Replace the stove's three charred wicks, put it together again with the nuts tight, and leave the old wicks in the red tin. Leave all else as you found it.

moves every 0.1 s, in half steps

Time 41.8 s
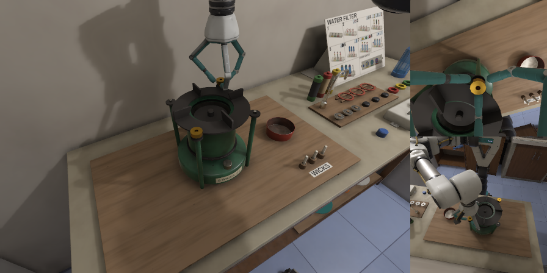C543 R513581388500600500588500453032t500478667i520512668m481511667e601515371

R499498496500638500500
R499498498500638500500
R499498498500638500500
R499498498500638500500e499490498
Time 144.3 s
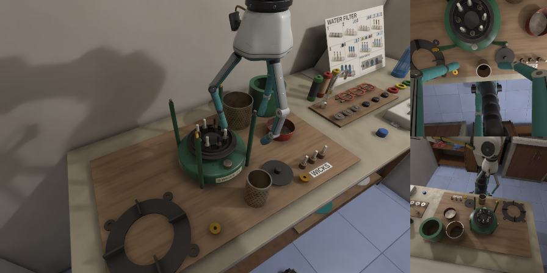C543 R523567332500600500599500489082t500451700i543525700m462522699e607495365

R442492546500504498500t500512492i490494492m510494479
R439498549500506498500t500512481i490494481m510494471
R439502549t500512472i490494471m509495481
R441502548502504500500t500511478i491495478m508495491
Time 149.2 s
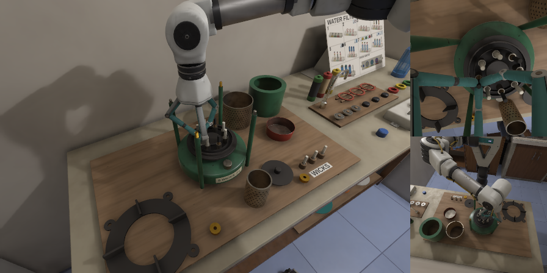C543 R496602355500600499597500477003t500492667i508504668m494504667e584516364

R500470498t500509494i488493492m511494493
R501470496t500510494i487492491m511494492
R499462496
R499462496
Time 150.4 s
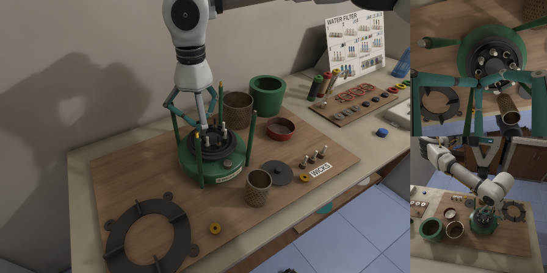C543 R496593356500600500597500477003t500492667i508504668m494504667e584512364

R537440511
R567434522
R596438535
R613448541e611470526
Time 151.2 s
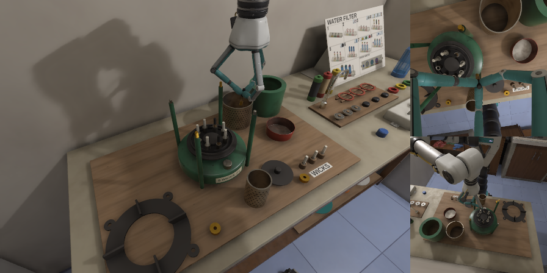C543 R529579368499600500597500477003t500492667i508504668m494504667e616504370

R610552539
R608564538
R606568538e606538503
R606570538e603540498
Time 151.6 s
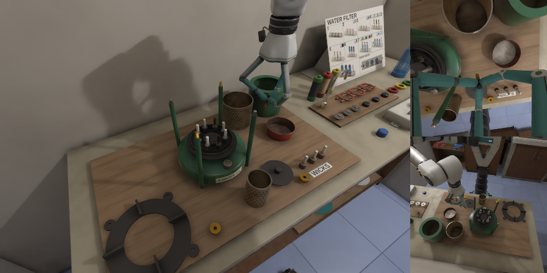C543 R548590375500600500597500477003t500492667i508504668m494504667e635510372

R604568537e600540493
R601564534e595536488
R584554528
R561540521
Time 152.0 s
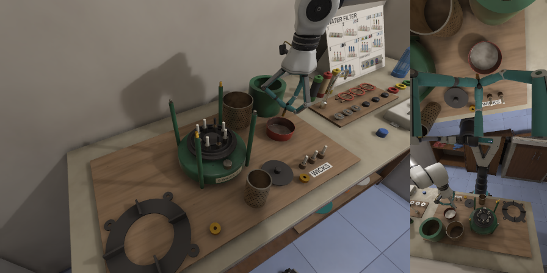C543 R565601382500600499597500477003t500492667i508504668m494504667e651516370

R535522510
R514508503
hold
hold
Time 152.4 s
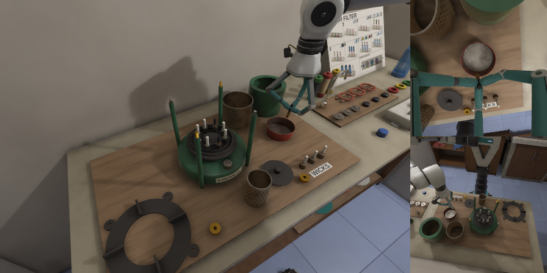C543 R568603383500600500597500477003t500492667i508504668m494504667e655518369

R497514497501500494500
R495534497502500490500
R494556499501500486500t500505498i490495493
R494568499502500484500
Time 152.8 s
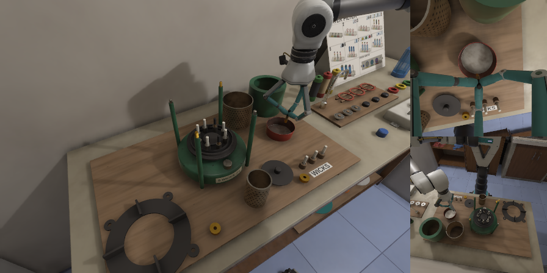C543 R567610383506600500597494477003t500492667i507504667m494504667e650519371

R494574499501500488500
R497572497502500492500
R499560498
R501544496
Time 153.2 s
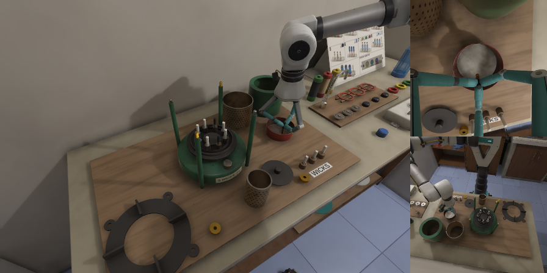C543 R567622383511599501597490477003t500492667i507504667m494503667e644524373

hold
R499508498
hold
hold
Rt500503499i495497497m504498498
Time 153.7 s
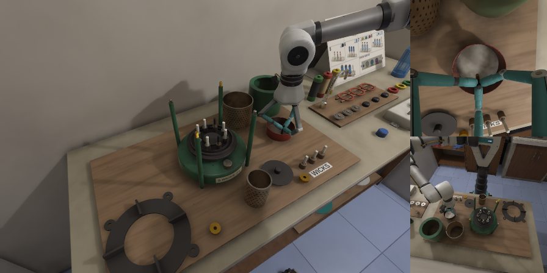C543 R567624383511599501597490477003t500492667i507504667m494504667e644525373

R500498498500498500500t500500501i500500501m501500500
R500498498500496500500t500499500i501500500m499500500
R500498498500494500500t500498500i501501500m499501500
Rt500498499i501501499m498501499
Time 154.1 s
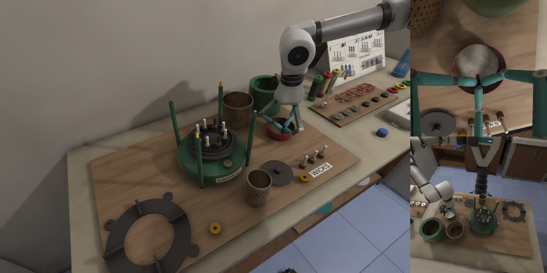C543 R567624383510599501597490479007t500490667i509505668m492505667e644525373

R499494498500496500500t500497500i502501500m498501500
R499478496t500496500i504502500m495503500e500484498
R499456496500496500500e509480496
R500422492500490502500e518468492
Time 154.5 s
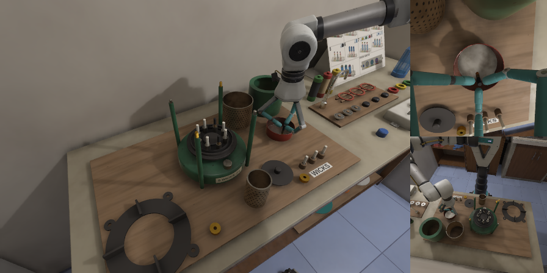C543 R567620383510599501598490481016t500486667i513507668m488507667e644523373

R504402482497482503500e529466489
R510410451499476506500e541466485
R516440415497474505500e547478484
R521480388497472505500e542496487
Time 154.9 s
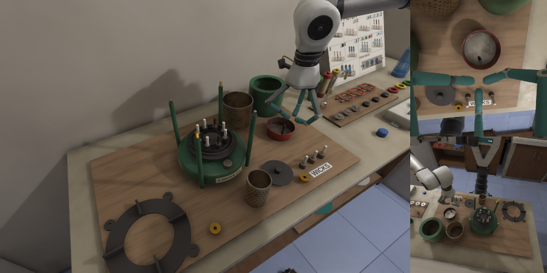C543 R569606374507600501600493495017t500486667i513508668m487508667e650517371

R523506378496472507500e540508489
R523528376496472507500e535516492
R522538384498474508500
R517542412499472506500
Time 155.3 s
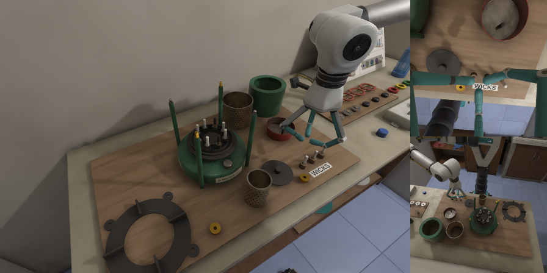C543 R573611354502600501599498512017t500486667i513508668m487508667e656519369

R509542445499474506500
R504530474497482503500
hold
hold
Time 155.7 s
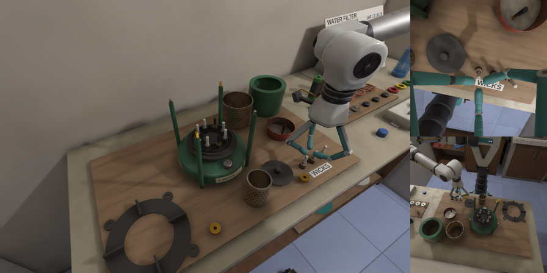C543 R574616349500600500598500522017t500486667i513508668m487508667e657522369

hold
hold
R499516498
R498532500
R499546498
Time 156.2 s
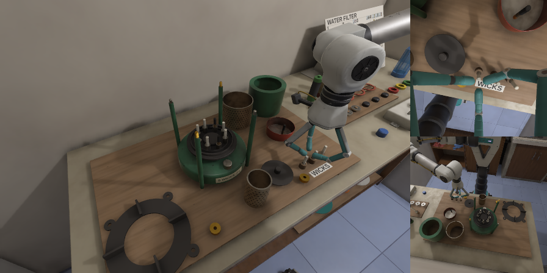C543 R574619349500600500598500522017t500486667i513508668m487508667e656523370

R498546500
R499532498
hold
hold
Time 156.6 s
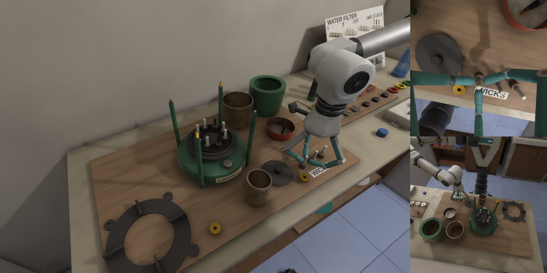C543 R573625349500600500598500522017t500486667i513508668m487508667e655526370

hold
Rt500503500i497498500m502499500
Rt500505500i496497500m504498500
Rt500505500i496497500m504498500
Rt500505500i495498500m504497500
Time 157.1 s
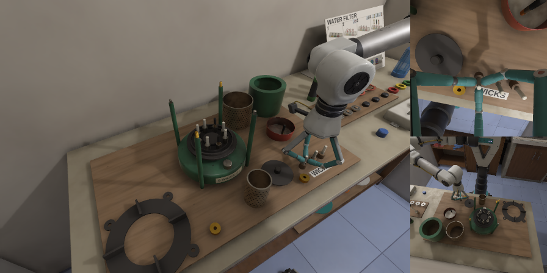C543 R573625349500600500598500522008t500490667i509505668m491506667e655526370

Rt500505500i495498500m504497500
Rt500500499i499500499m500499500
Rt500502497i496497496m504498497
Rt500506495i493495494m508496494
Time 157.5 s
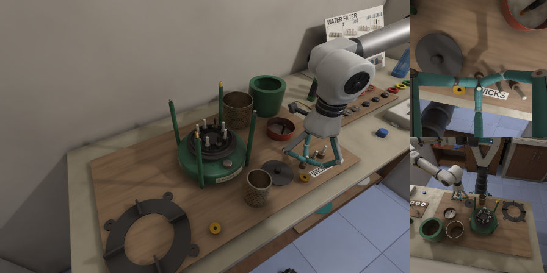C543 R573625349500600500598500522005t500492667i508504667m492505667e655526370

Rt500508495i491495494m509495494
Rt500507496i491495495
Rt500506497
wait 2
R499492498
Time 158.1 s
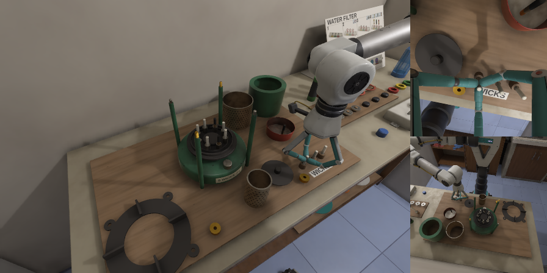C543 R573625349500600500598500522003t500493666i507504667m492504666e655526370

R499486498
R499478498
R499472496
R499462498502504500500e510480494
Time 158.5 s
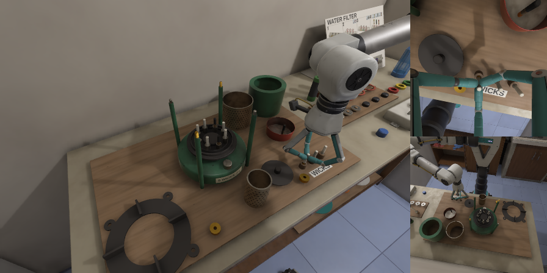C543 R573622349500600500598500522003t500493666i507504667m492504666e656525370

R495450497500508500500e510476494
R478430499500512500500e497464497
R459410500500512500500
R442398503500512500500
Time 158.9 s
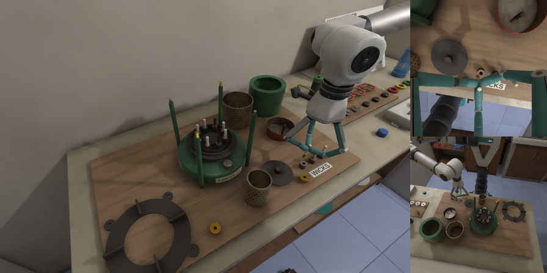C543 R570611349499600500599501516003t500493666i507504667m492504666e654519370

R432394502500512498500m509496495
R429392506500512500500
R427392503500512500500e445444499
R427392503500514500500
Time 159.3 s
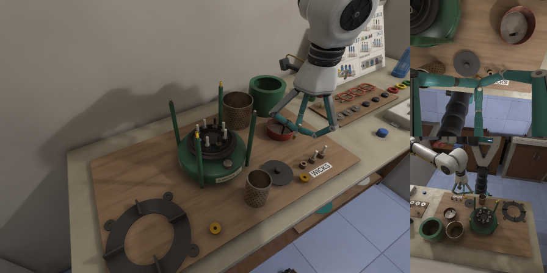C543 R559593350500600500600500509003t500493666i507504667m492505666e644511371

R425394503500514500500
R419396503500512500500
R415402504500512500500
R406416504500512500500
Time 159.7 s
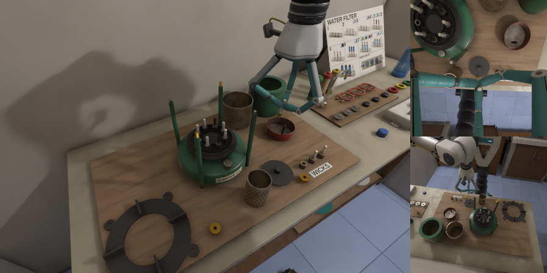C543 R545575351500600500600500501003t500493666i507504667m492505666e631501370

R398434506502512500500
R389472507502512500500
R388506506502512500500e399498490
R389542507500512500500e401518493
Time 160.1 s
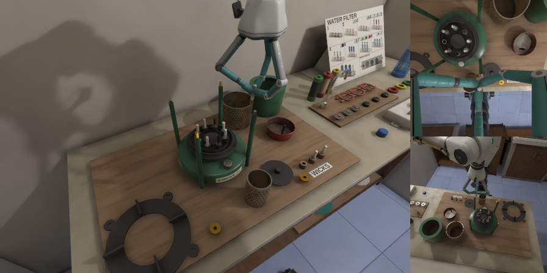C543 R527569353501600500600499494003t500493666i507504667m492505666e614497368

R393562507501512502500t500505498m510496495e405526492
R396574506501514502500
R398576506501514502500
R406578506501512502500
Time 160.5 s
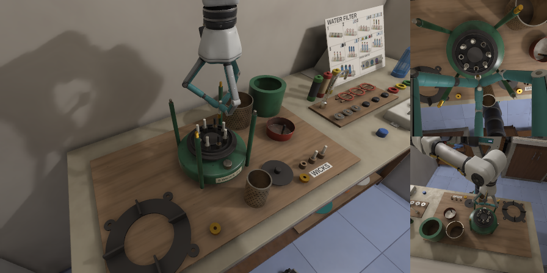C543 R508580355501600500599499486003t500493666i507504667m493505666e596503366

R417580505502512500500
R440570502501512502500
R463558499501512502500
R484534500501508502500
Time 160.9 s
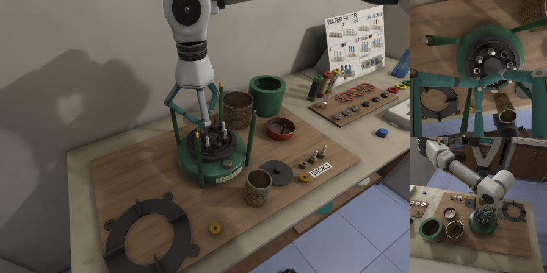C543 R496593356500600500598500478003t500493666i507504667m493505666e585510363

hold
hold
hold
R501504494
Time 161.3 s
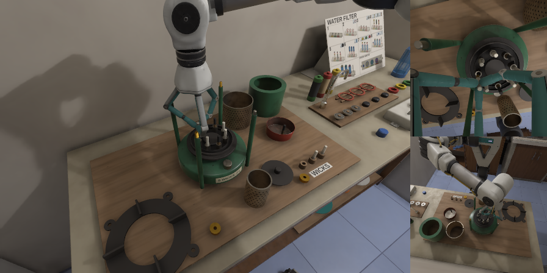C543 R496595356500600500597500477003t500493666i507504667m493505666e584512364

R501510494
R503514495
R501514496
R501514496
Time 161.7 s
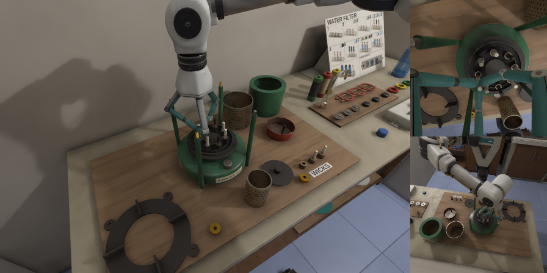C543 R496598356500600500597500477003t500493666i507504667m493505666e584513364

R499514498
R497516497
R494516499
R494518499
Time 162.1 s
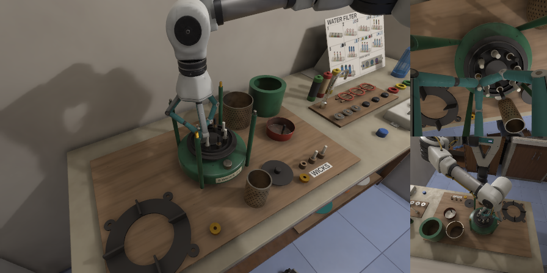C543 R496600356500600500597500477003t500493666i508504667m493505666e584514364

R495520497
R497522497
R499522498
R499520498
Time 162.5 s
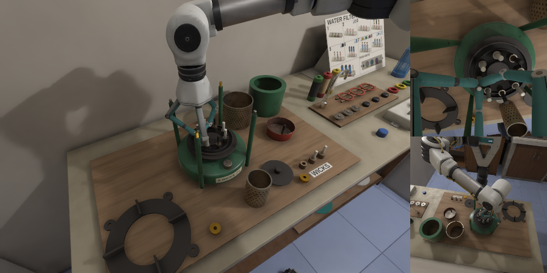C543 R495603356500600500597500477003t500493666i508504667m493505666e583516364

R499516496
hold
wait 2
R499506498t500502499i495498498m505498498
R499504498500498500500t500500501i499500500m501500500
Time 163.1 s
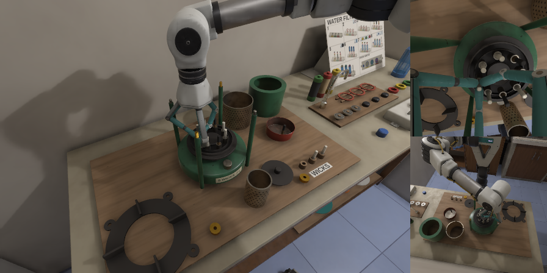C543 R495605356500600500597500477004t500493666i508504666m493505666e583516364

R499500498500496500500t500499500i501500500m499500500
R499494496500494500500t500498499i501501500m498501500
R499476496t500498499i502501500m498501500
R501454496500500500500t500497500i502501500m498501500
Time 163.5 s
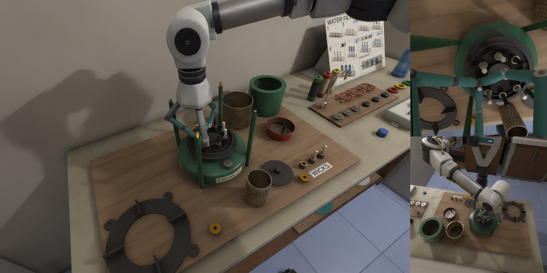C543 R495604356500600500598500479008t500491666i510505667m491506666e583516364

R501424496500516500500t500497500i503502500m498501500
R505404495500530500500t500496501m498501501
R529406489500540500500m498501501
R557430479500544500500t500498501i500500501e556444507
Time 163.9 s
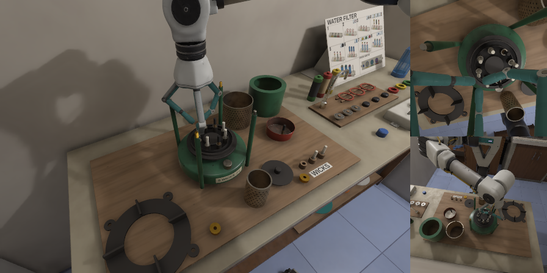C543 R496590355499600500594501466015t500486667i513507667m489507667e586509363

R578480475500546498500i500500501e568464516
R576524475500546498500m499500501
R551552483499546498500
R525554491498544500500
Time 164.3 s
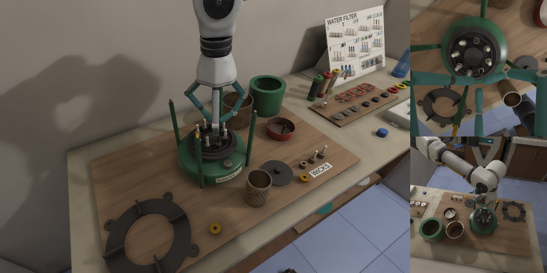C543 R509591352500600501581501442016t500486667i513507668m488508668e596504366

R505536495498530500500
R499518496
hold
hold
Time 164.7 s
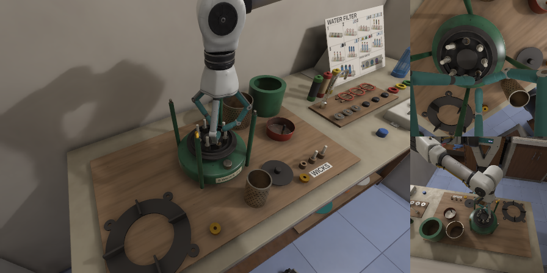C543 R510595351500600500573500431016t500486667i513507668m487508668e596506367

hold
R499512498
R499528498
R499542498
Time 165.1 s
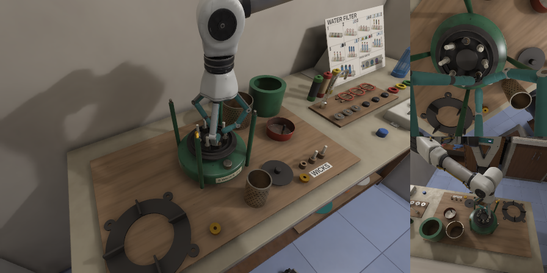C543 R510598351500600500573500431016t500486667i513507668m487508668e596507367

R499542498
R499528498
R499512498
hold
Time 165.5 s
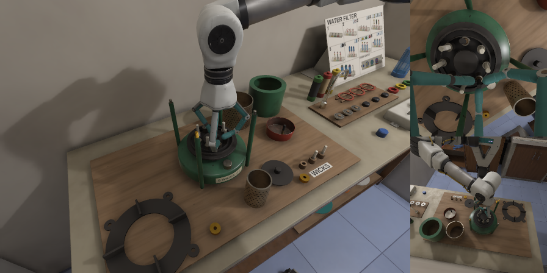C543 R509603351500600500573500432016t500486667i513507668m487508668e595510368

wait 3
Rt500502500i497499500m502498500
Rt500505500i495498500m504497500
Ri495498500m504497500
Rt500505500i496497500m505498500
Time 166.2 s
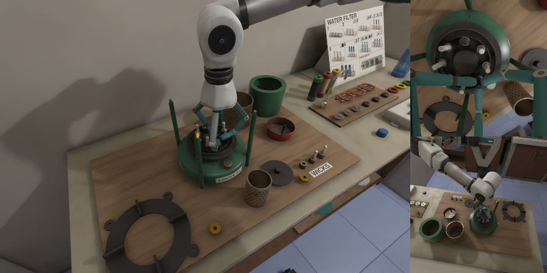C543 R509603351500600500573500432008t500490667i509505668m491505668e595510368

Rt500505501i500499500m505498500
Rt500500501i499499499m501500499
Rt500503497i494497496m504497496
Rt500506494i490494494m508495494
Rt500507495
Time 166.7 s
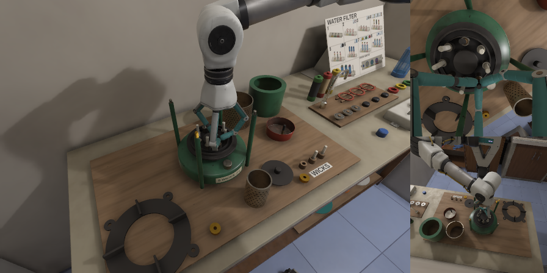C543 R509603351500600500573500432003t500492666i508505667m493504667e595510368

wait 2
R499490498
R499484498
R499476498
R499472496502502500500t500507496i490494494m509495495
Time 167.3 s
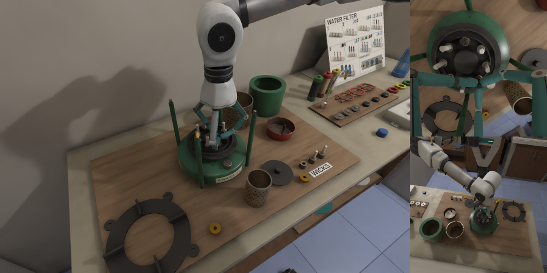C543 R509602352500600500573500432003t500492667i508505668m493504667e595510367

R499470496t500508495i489493492m510495493
R499464496t500509494i487493491m511494492
R499462496500500500500
R500462498
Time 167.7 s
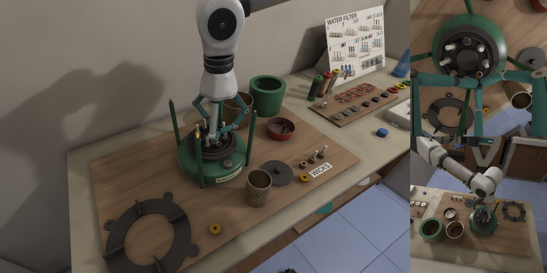C543 R509596351500600500572500431002t500493665i507505667m494503667e596507367

R501476496
hold
Rt500507496
R499504498t500505498i489493493m510496495
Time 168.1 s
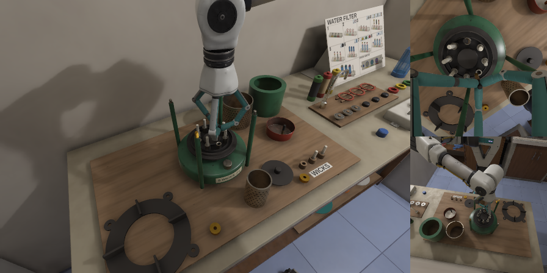C543 R509594351500600500572500431002t500493665i507505667m494503667e596506367

Rt500504499i491494494m508497496
R500500498500498500500
R502480499500488500500
R508460502500476500500t500505497
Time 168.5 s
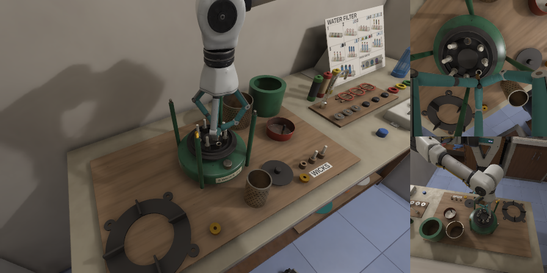C543 R510593351500600500575500434003t500493666i507505668m494504667e596506367

R527440517500468500500
R552428533500466500500
R575426549500466500500e587476513
R589432556500466500500e596476511
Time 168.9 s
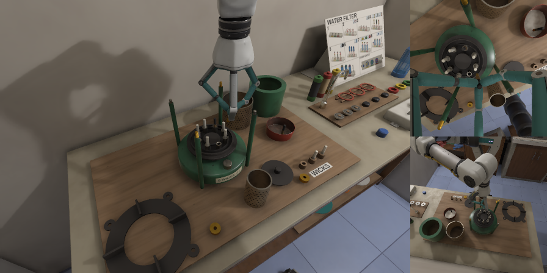C543 R519582358499600500587501450003t500493666i507505667m494504667e605502368

R597452560500466498500
R600476563500466498500
R598512564500466498500
R594540563500466498500
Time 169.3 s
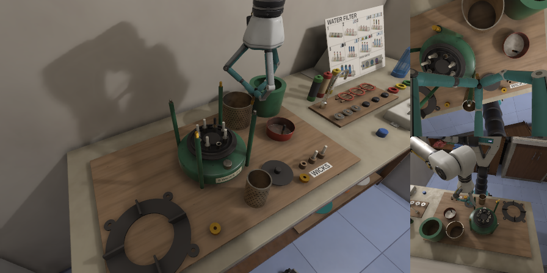C543 R536579369499600500595500469003t500493666i507505667m494504667e623502370

R592560561500466498500
R591566559500466498500
R591566559500464500500
R591566559500464500500e587540496
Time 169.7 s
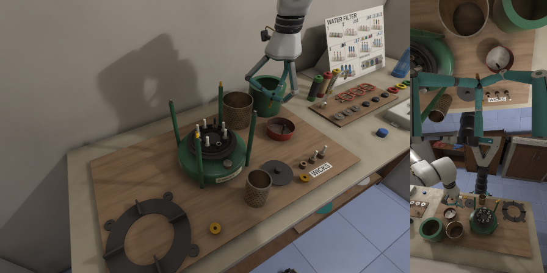C543 R552591380500600500599500490003t500493666i507505667m494504667e639510372

R591564559500466500500
R586560555502466499500
R570550543502466499500
R552536531502468499500
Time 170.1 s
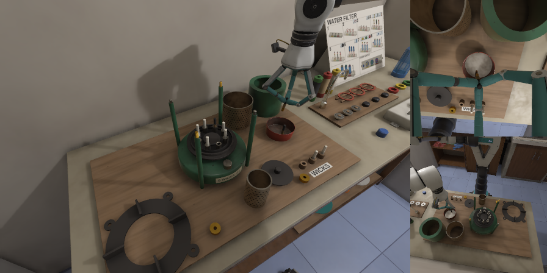C543 R566601390500600500599500511003t500493666i507505667m494504667e651516370

R529518517500478500500
R513506505500488500500
R502500500
hold
